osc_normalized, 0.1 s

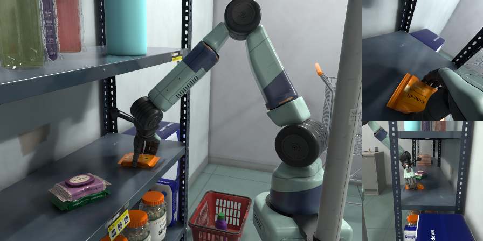R 254 459 841, 8 21 -97, 97 -23 3, 70, tips 16 5 125, 21 90 126, 4 90 125, -12 90 122, -28 90 109. Camera -843 396 1284, 96 -7 -27, -7 -100 2

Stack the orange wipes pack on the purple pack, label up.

[0.001, 0.002, 0.004, 0.000, 0.000, 0.000, -0.07, -0.003, 0.007, -0.001, -0.001, -0.010, -0.003, 0.000, 0.000, 0.000, 0.000, -0.008, 0.000, 0.000, 0.000, 0.000]
